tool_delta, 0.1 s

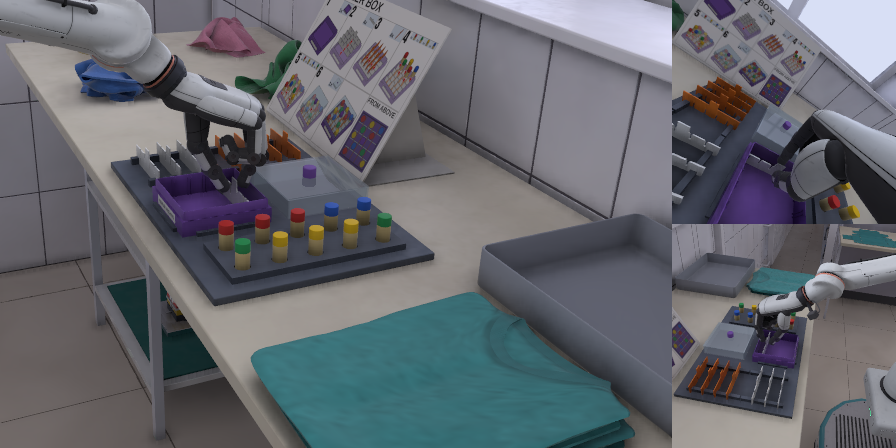R -130 538 1257, 12 99 6, 92 -13 37, 1, tips 21 51 176, 23 83 178, 9 62 102, -14 57 91, -31 56 82. Base. Camera 1460, 2 43 90, 100 -5 0

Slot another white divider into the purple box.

R500500500500500500501t500500500i500500500m500500503r500500502l501500502 B500500500
